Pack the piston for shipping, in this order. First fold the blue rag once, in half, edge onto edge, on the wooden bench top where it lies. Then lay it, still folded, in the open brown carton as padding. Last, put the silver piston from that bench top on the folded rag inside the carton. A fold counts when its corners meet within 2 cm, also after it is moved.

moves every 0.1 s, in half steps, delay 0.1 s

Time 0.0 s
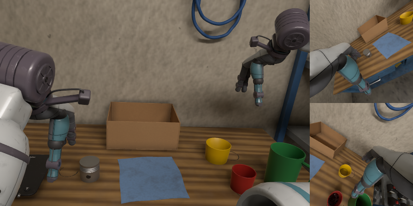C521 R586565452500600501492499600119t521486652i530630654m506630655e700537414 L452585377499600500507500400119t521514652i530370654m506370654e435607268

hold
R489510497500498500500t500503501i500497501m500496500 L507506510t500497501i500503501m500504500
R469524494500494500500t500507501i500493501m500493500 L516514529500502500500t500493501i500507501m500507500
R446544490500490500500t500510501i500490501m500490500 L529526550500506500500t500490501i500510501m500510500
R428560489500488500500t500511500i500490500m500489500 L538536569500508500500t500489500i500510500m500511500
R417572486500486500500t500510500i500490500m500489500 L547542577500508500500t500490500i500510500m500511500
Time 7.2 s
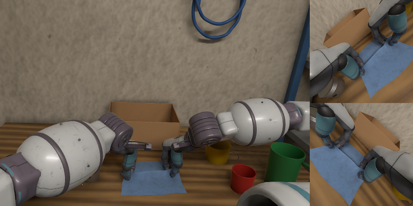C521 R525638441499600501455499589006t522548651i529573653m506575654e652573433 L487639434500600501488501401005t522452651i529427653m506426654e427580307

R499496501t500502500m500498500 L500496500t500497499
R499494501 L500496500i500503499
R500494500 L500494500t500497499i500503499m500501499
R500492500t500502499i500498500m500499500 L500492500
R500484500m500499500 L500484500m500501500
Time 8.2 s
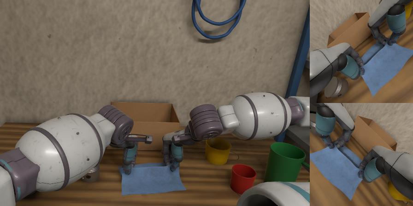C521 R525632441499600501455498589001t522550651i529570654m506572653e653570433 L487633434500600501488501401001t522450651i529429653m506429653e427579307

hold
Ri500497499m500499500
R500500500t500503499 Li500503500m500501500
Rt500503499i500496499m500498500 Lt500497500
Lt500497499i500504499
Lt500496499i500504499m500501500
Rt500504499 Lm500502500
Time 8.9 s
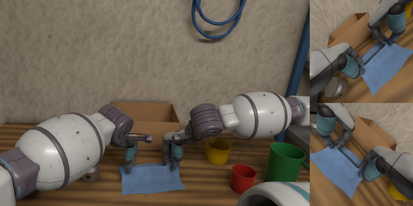C521 R525632441499600501455499589000t522550652i530570654m506570654e653569433 L487633434500600501488501401000t522450652i529429654m506431653e427579307

Ri500496499
Lt500496499i500505499
Ri500495499
R503492494496500498500t500508498i500493498m500498499 L500492494494502500500t501492497i500507497m500502499
R505480485487500498500t501509497i500492497m500497499 L503478483487502498500t501490497i500508497
R506464472477500497500t501510497 L505462473477500497500m500502499
R508452462469500494500 L506452461469500494500
R509446458465500492500i499491497m500498499 L507446455463500494500
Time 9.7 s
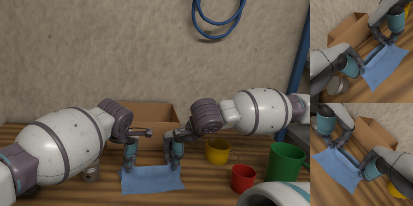C521 R526628438500600493455506589000t522551652i530570654m506568653e653568432 L488629431501600493487493401000t523449652i530429654m506433653e427578308

R508446456463500494500 L507446455463500494500e499480528
R508448459469500494500 L507450458468500495500e502484526
R508452462476500495500 L506454461475500497500i499509497
R506456463483500497500 L505456465483500497500
R506460466487500498500e497480497 L506458466486502497500
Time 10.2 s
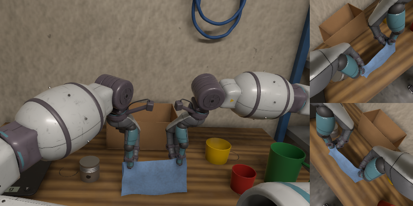C521 R528615426505594468456531584000t522551652i530570654m506568653e652565432 L490616419506594467487468406000t523449652i530429654m506433653e427574313

R505478482492500497500 L503480480490502498500
R500508506496500498500 L498508504494500500500
R497532528 L494530528
R493536545497500500500 L491534545497500500500
R492530552496500498500 L489532552496500498500
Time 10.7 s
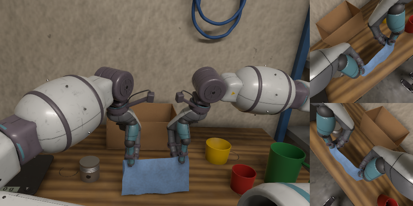C521 R528613424506592462456537582000t522551652i530570654m506568653e652564432 L490613417507592461486463408000t522449652i529429654m506433653e427572315

R492528555 L490528554496500498500
R492530555497500500500 L489530552497500500500
R492536555497500500500 L489534552496500501500e508488545
R492538552494500500500 L489538552494500500500e508496545
R492540549494500500500 L489540549e510498548
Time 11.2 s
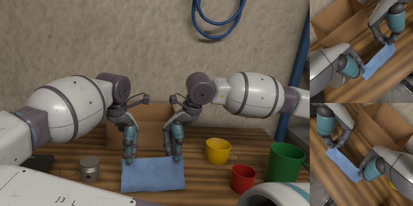C521 R526620436507591458456540580000t522551652i530570654m506568653e650570433 L488621430508590458486459410000t522449652i529429654m506433653e429567326

R492542547 L491540545497500500500e510492543
R493540542497500500500 L491538539497500500500e511494540
R496538537 L492538535
R496540534 L492540532
R497536531 L494536531
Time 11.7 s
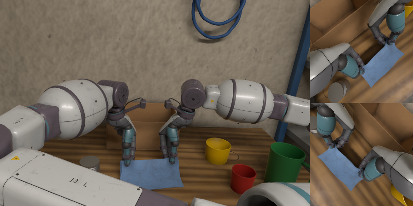C521 R524629447507589454456544578000t522551652i530570654m506568653e646577433 L486630440508588454485455412000t522449652i529429654m506433653e432566337

R497536528 L492536527
R497526520 L495528518
R500516511
hold
R503500500
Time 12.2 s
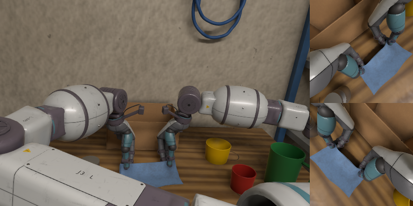C521 R523636453507589454456544578000t522551652i530570654m506568653e644581433 L485638446508588454485455412000t522449652i529429654m506433653e433566342

hold
hold
R500500500507500502500 L499502499507500502500
R500500497514500503500 L500500497514500503500
R502498493523500503500 L499498493521500505500
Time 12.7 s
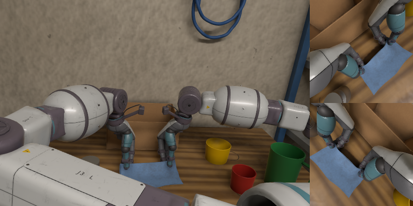C521 R523637453507589456456543579000t522551652i530570654m506568653e645581433 L485638446508589455486457411000t522449652i529429654m506433653e433566341

R504498490528500503500 L500498492527500505500
R504500490531500503500 L500500489530498505500i500509497
R504500493532500505500 L500502489532498505500
R503500492531500506500 L500500489532500505500
R503500492528500506500 L502500490530500505500
